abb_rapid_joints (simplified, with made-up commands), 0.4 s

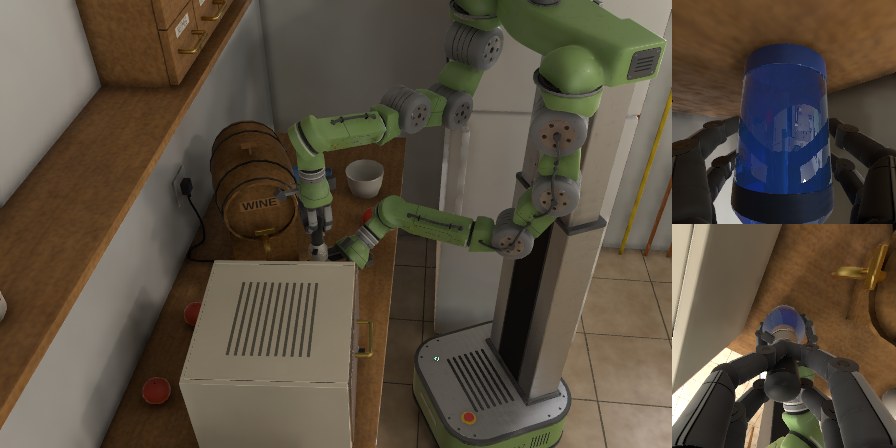R joints -26 32 67 9 53 -138 163, 581 41 271, 0 0 -100, 9 -100 0, 0, tips 20 -1 144, 18 5 145, -18 1 144, -18 -5 146. L joints -36 -7 21 82 110 71 133, 580 41 84, 83 22 -51, -26 97 0, 79, tips 19 48 147, 18 -47 146, -18 -46 147, -18 46 146. Torso joints 817. Base. Camera 849 1197 1286, -20 -74 -65, -95 30 -4
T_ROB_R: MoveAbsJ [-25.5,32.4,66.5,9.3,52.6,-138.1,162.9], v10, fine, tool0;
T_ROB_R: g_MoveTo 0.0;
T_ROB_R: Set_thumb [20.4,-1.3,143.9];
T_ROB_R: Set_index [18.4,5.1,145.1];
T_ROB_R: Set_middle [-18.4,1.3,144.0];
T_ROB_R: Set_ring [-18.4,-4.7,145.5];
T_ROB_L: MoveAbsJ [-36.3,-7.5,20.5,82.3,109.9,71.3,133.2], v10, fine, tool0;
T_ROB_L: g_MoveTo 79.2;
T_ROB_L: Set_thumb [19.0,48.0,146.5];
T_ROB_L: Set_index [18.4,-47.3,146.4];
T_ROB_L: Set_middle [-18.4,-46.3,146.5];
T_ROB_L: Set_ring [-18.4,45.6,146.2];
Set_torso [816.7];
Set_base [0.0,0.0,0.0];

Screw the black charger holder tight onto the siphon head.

T_ROB_R: MoveAbsJ [-25.4,32.2,62.0,16.7,56.7,-143.3,138.1], v80, fine, tool0;
T_ROB_R: g_MoveTo 29.2;
T_ROB_R: Set_thumb [18.7,-22.2,146.6];
T_ROB_R: Set_index [18.4,23.2,146.4];
T_ROB_R: Set_middle [-18.4,25.4,146.7];
T_ROB_R: Set_ring [-18.4,-21.5,146.4];
T_ROB_L: MoveAbsJ [-36.4,-7.9,21.3,81.4,109.4,70.8,134.1], v10, fine, tool0;
T_ROB_L: g_MoveTo 64.7;
T_ROB_L: Set_thumb [19.0,24.1,143.6];
T_ROB_L: Set_index [17.4,-10.3,140.4];
T_ROB_L: Set_middle [-19.4,-11.3,139.5];
T_ROB_L: Set_ring [-19.4,8.7,138.3];
Set_base [0.2,0.0,0.0];
